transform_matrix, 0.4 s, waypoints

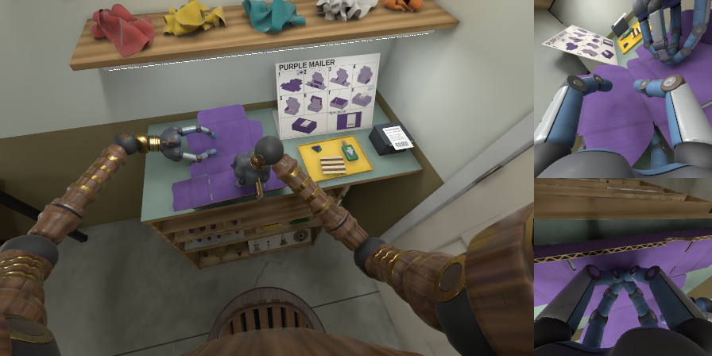R 604 19 879, 31 30 -90, 55 72 43, 1, tips 0 -8 174, 11 2 176, 0 12 177, -11 2 176. L 727 130 945, 11 -95 -29, -99 -14 9, 74, tips 0 40 179, 40 0 179, 1 -54 180, -51 -1 179. Base. Head -7 57. Camera 104 -6 1643, 53 -7 -84, -13 -99 0
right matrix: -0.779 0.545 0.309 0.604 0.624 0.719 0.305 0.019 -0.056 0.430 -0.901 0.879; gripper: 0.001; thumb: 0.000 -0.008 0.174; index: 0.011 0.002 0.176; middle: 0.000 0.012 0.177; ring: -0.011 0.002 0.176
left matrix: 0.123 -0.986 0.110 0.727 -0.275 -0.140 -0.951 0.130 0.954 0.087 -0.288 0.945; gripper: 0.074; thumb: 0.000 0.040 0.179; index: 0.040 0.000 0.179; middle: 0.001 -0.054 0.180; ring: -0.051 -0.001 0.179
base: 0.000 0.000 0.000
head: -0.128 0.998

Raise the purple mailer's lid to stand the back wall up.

right matrix: -0.779 0.546 0.308 0.605 0.625 0.720 0.302 0.020 -0.057 0.428 -0.902 0.874; gripper: 0.000; thumb: 0.000 -0.009 0.175; index: 0.005 0.000 0.173; middle: 0.000 0.006 0.173; ring: -0.006 0.000 0.173
left matrix: -0.276 -0.958 0.077 0.680 -0.220 -0.015 -0.975 0.125 0.936 -0.286 -0.206 0.952; gripper: 0.060; middle: 0.001 -0.038 0.178; ring: -0.040 0.002 0.178
